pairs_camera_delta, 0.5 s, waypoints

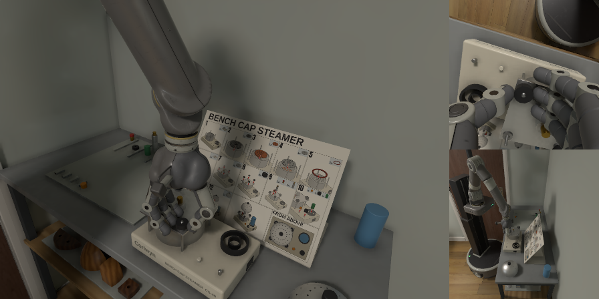R -91 149 578, -7 89 45, -94 -20 26, 25, tips 0 -26 176, 30 21 178, 0 22 179, -30 22 178. Base. Camera 1342, 7 -89 -45

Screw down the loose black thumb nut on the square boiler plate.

position x=+0 y=+1 z=+0 rotation rx=-0.6 ry=+13.2 rz=+7.1 grip=-18 thumb thumb_x=+0 thumb_y=+19 thumb_z=-6 index index_x=+0 index_y=-11 index_z=-4 middle middle_x=+0 middle_y=-14 middle_z=-4 ring ring_x=+0 ring_y=-10 ring_z=-3 | base forward=+0 left=+0 turn_left=+0.0
